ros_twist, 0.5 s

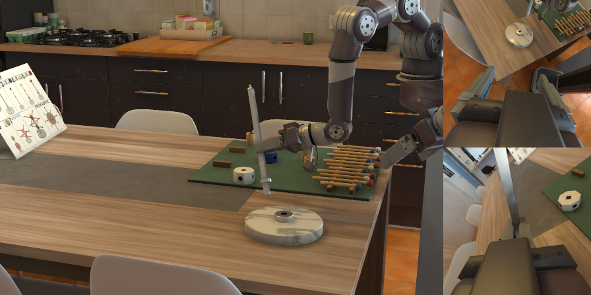R 517 -300 911, 64 -69 -33, -76 -51 -41, 13. L 516 260 1041, 8 -74 -67, -100 -9 -1, 94. Base. Camera 1431 1230 1445, -44 -85 -29, -89 46 -1

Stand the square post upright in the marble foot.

right_twist: {linear: {x: 0.047, y: 0.249, z: 0.063}, angular: {x: -0.77, y: 0.13, z: 0.13}}
right_gripper: {position: 0.000}
left_twist: {linear: {x: 0.000, y: 0.001, z: -0.001}, angular: {x: 0.00, y: 0.00, z: 0.00}}
left_gripper: {position: 0.094}
cmd_vel: {linear: {x: 0.000, y: 0.000}, angular: {z: 0.000}}
